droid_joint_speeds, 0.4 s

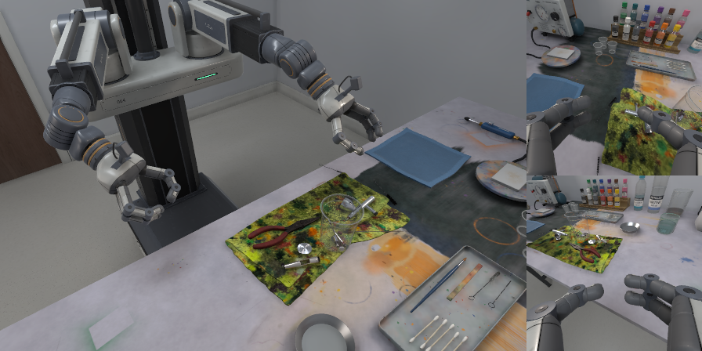R joints 21 83 39 55 -53 18, 657 -236 101, 75 41 -53, 47 -88 -1, 25, tips 0 -22 130, 12 20 131, -12 20 130. L joints -3 89 112 158 39 -62, 770 195 129, 77 20 -60, 25 -97 0, 60, tips 0 39 137, 12 -38 138, -12 -38 139. Torso joints 596. Camera 1149 -351 543, -65 44 -62, 59 81 -3

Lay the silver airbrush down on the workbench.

[0.00, 0.00, 0.000, 0.00, 0.00, 0.00, 0.81, 0.000, 0.000, 0.000, 0.000, 0.000, 0.000, 0.000, 0.000, 0.000, 0.02, 0.08, -0.108, 0.03, 0.11, -0.03, 0.52, 0.000, 0.000, 0.000, 0.000, 0.000, 0.000, 0.000, 0.000, 0.000, 0.000]
